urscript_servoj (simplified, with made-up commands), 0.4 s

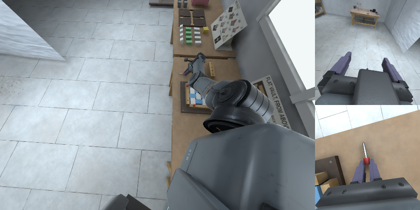R joints 21 34 88 36 8 -77 64, 252 -766 27, 31 12 -94, 36 -93 0, 16. L joints 29 8 20 128 -12 -88 8, 566 425 578, 88 31 -35, 32 -95 -2, 94. Torso joints 528. Base. Head -62 69. Camera 186 -49 875, 17 -32 -93, -88 -47 0
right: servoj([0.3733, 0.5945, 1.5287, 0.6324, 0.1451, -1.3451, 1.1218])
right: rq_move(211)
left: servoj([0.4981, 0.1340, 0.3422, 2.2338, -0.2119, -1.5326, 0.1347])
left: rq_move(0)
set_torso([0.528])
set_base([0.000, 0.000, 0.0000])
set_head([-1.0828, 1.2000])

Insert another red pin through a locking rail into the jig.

right: servoj([0.3265, 0.3652, 1.4187, 1.1767, 0.1861, -1.5757, 1.0580])
right: rq_move(255)
left: servoj([0.5002, 0.1315, 0.3458, 2.2335, -0.2128, -1.5333, 0.1297])
set_base([0.000, 0.000, -0.0001])
